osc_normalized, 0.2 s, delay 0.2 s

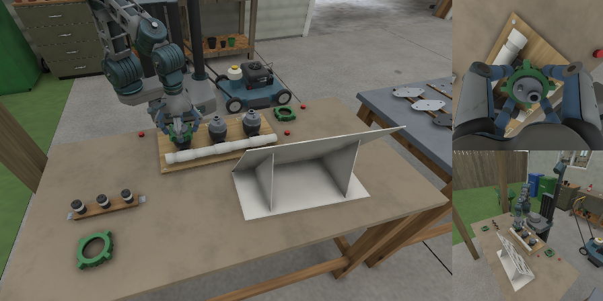R 357 4 97, 1 -1 -100, -99 15 -1, 81, tips 0 -50 157, 51 0 157, 0 50 157, -49 0 157. Base. Camera 1021 -11 647, -67 19 -72, 28 96 -1

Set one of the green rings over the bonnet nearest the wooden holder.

[0.000, 0.000, 0.000, -0.002, 0.003, -0.606, 0.17, 0.000, 0.000, 0.000, 0.000, 0.000, 0.006, 0.000, 0.000, 0.000, 0.000, 0.000, 0.000, 0.000, 0.000, 0.000]
